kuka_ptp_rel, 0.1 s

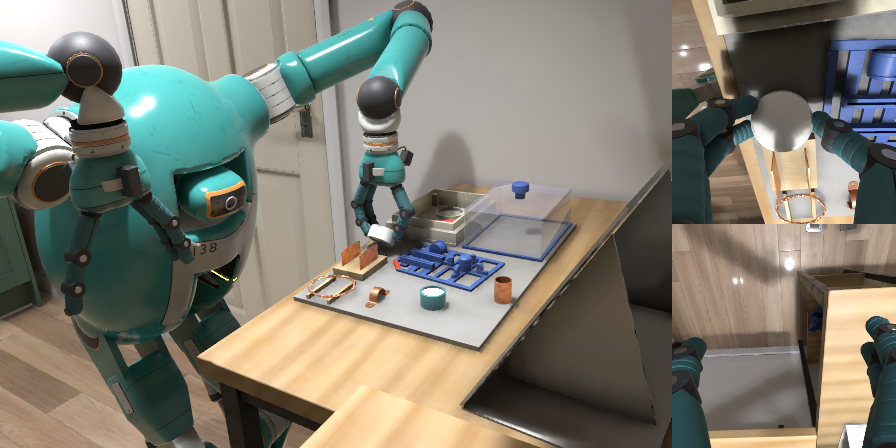R joints -3 114 47 133 -60 89 147, 311 -295 161, 0 0 -100, 0 100 0, 126, tips 0 -75 146, 12 74 147, -12 74 147. L joints 127 77 -102 134 -80 69 68, 367 183 52, -1 -1 -100, 98 -18 -1, 42, tips 0 29 145, 12 -29 147, -12 -31 146. Torso joints 416. Base. Camera 878 -652 437, -56 75 -35, 82 57 -8

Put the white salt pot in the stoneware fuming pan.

L: PTP_REL {A1 -1.53, A2 2.76, A3 0.72, A4 -0.41, A5 2.14, A6 -2.45, A7 -4.02}
L: GRIP(27.5)
